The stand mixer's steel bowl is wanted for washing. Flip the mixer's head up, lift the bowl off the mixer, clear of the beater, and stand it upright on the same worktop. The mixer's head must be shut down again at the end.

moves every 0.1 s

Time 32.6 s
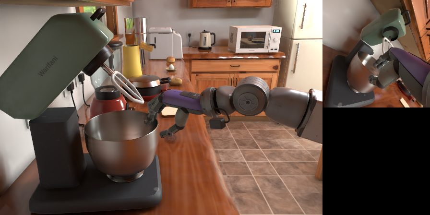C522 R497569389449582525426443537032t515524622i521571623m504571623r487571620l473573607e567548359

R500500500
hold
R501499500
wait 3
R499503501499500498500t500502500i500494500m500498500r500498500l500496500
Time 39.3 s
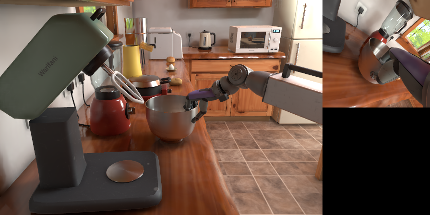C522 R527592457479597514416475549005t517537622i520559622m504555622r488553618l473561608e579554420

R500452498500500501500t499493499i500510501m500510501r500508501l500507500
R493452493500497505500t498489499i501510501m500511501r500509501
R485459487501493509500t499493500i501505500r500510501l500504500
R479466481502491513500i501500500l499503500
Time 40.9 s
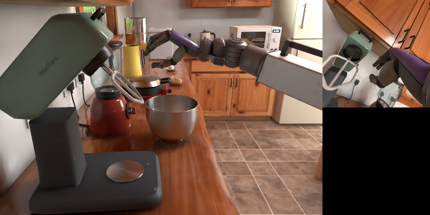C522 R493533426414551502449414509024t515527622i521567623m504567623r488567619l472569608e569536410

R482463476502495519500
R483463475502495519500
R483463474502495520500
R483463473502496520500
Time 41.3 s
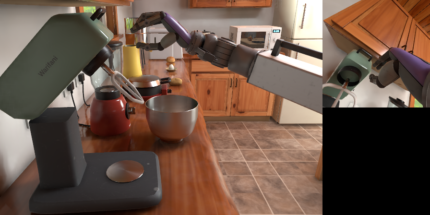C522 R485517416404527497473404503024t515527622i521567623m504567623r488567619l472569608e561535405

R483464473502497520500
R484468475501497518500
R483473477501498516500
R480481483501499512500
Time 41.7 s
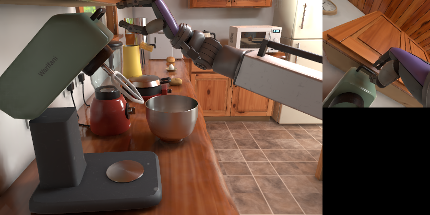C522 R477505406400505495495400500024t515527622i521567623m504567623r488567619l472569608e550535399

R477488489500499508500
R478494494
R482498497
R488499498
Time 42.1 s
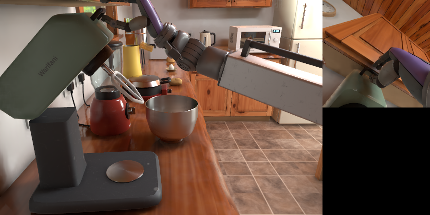C522 R468503404400500494500400500024t515527622i521567623m504567623r488567619l472569608e540535398

R493499499
R498499499
hold
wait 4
R502500500
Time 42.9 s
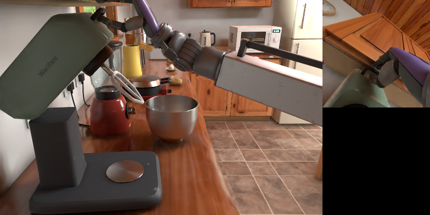C522 R467503404400500494500400500024t515527622i521567623m504567623r488567619l472569608e538535397

hold
hold
hold
R500499500t500503500i500494499m500496500r500497500l500498500
R499499500t500505500i500493499m500494500r500496500l500497500
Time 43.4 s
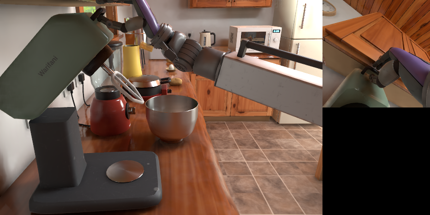C522 R467503404400500494500400500020t515529622i521564623m504565623r488566619l472568608e538535397

Rr500496500l500497500
Rt500504501m500494500r500496500l500495500
Rt499504501i500498500m500494500r500496500l500493500
Rt499504500i500496499m500494500r500496500l500493500
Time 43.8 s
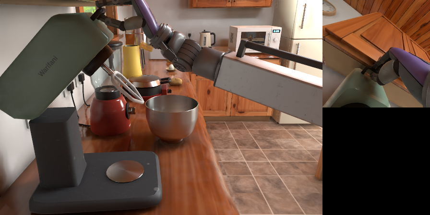C522 R467503404400500494500400500009t515534623i521559622m504557623r488561619l472562608e537535397

Rt500505500i500496499m500494500r500496500l500493499
R502499500t500501499i500496499m500497499r500496500l500493499
R505502500t500502499i500502501r500495500
R509505500500500499500t502515494i499496499m500495497r500494500
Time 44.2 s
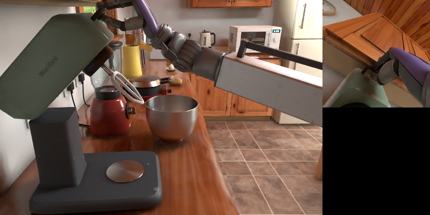C522 R467504404400500494500400500007t515535622i521558622m504556624r487557620l472554607e538535397

R515510501t503527487i499488496m500491495r500497499
R521515501500500498500t505534481i499482494m501487494r501493497
R528523502500500497500r501492497
R532530502501500496500i499483493m500487494r501493497l500498500
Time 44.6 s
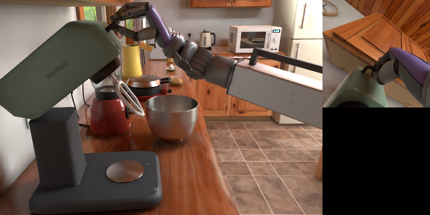C522 R476511405400504494496400500001t516537622i522554621m506553623r487555620l472554607e545540397

R533536502501500496500t504533482i498485494
R531540502500500495500t504534481m500489495
R529542502500500495500t504533482
R526543502500500495500
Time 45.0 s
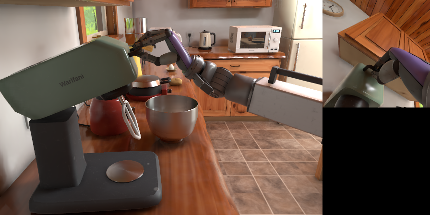C522 R487528405401510494490400499000t515540621i520555621m504553623r487555619l472552607e558551397

R522543502500500495500
R518539502500500496500
R514535501500500496500t504530483i500484494r501493497
R510530501
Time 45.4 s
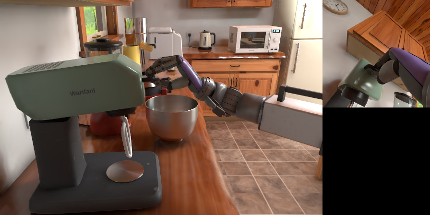C522 R494544406401515494485401499000t515540621i519554621m504552623r487555619l472552607e566563396

R508524501500500497500
R506519501
R504511501i501487495m500492496r501495498l501499500
R503506501
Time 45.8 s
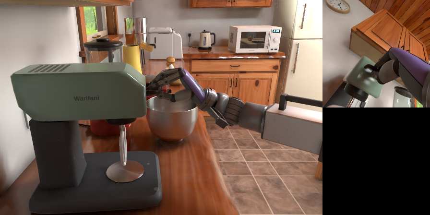C522 R495551406402517494484401499000t515540621i520553621m504551622r487554619l471552607e568569396

hold
hold
R502501500499500499500
Rt503528484i499485494m502490495l502499500
hold
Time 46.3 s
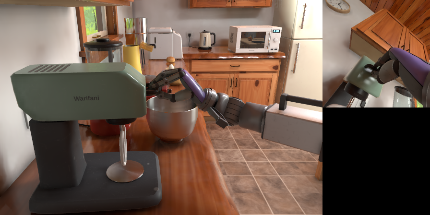C522 R495551406402517494483402499000t515541621i522554621m503552623r488555619l471552607e568569396

R502500500t501515493i498492497m501495497r500497499l501499500
R504498500t500499500i497499500m499500500r500499500l499500500
R505497500i497500500m499501500r500501500
R505496500t500499500i499500500l500501500
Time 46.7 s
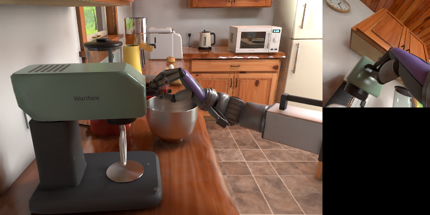C522 R496551406402518494482402499001t515539621i522556621m502553623r487556620l471552607e569569396

R507496500i499500500m500500499r500501499
R510496500t500500499i499501500m500500499l501502500
R515496501t500498499i499504501m500505499r500504500l500505501
R521495501t500495498i499508501m500509498r501505500l500509501
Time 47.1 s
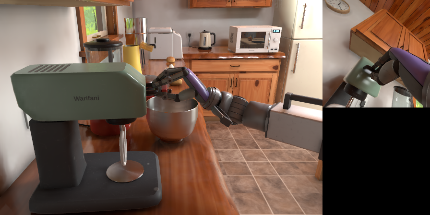C522 R499550406402518494482402499009t515534622i521558622m502558624r487559619l471555607e572568396

R529492502501500497500t500491499i500510501m502512498r501509500l500514501
R537487502501500492500t500489501i500511501m502512500r500512500
R540484503501500489500t500489501i500510500m501510500r500513500l501510500
R537485502501500488500t500489501i500510500m501509501r500511500l500512499
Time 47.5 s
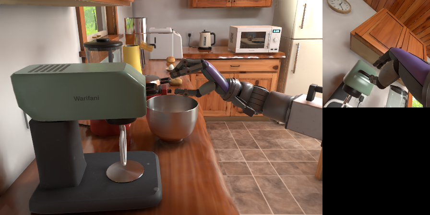C522 R512547407404526495474404499032t515524622i521571624m504572623r488572619l471569608e585561396

R529488502501499490500t500489500i500510499m500509500r500511500l501510499
R522490501500499493500t500488500i500511499m500510500r500511500l501511498
R514493501500500496500t500489500i500511500m500511500r500512500l501511497
Rt500489500i500510500m500511500r500512500
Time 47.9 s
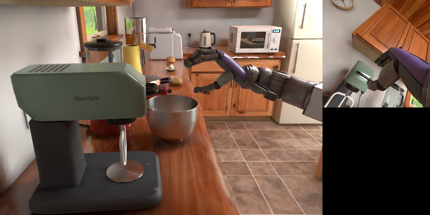C522 R522543408407537494463407498059t515510622i521584623m504584623r488586619l472583606e594553396

Rt500489500i500510499m500511500r500510500l500510497
Rt500489500i500510498m500511500r500510500l500510496
R501499499t500488500i500510497m500511500r500511500l500510496
Rt500490500i500510497m500511500r500509500l499510495
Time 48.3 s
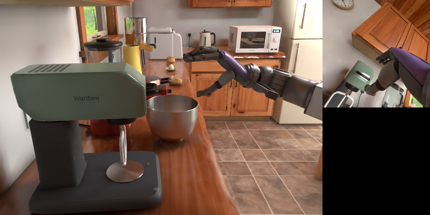C522 R522543408407537495463407498086t515496622i521597621m504598623r488600620l472595602e595553395

Rl499506497
R501499499r500502500
hold
hold
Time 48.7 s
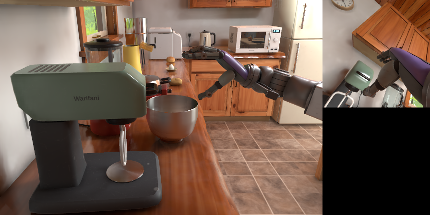C522 R522543407407537494463407498093t515490622i521604619m504605623r488605620l471601599e595553395

hold
hold
hold
hold
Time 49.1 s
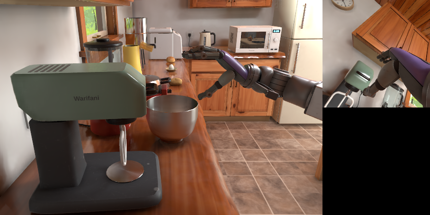C522 R522543407407537494463407498093t515490622i521604619m504605623r488605620l471601599e595553395

hold
hold
hold
hold
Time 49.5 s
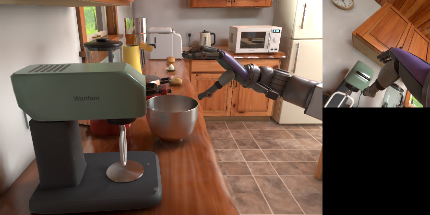C522 R522543407407537494463407498093t515490622i521604619m504605623r488605620l471601599e595553395

done
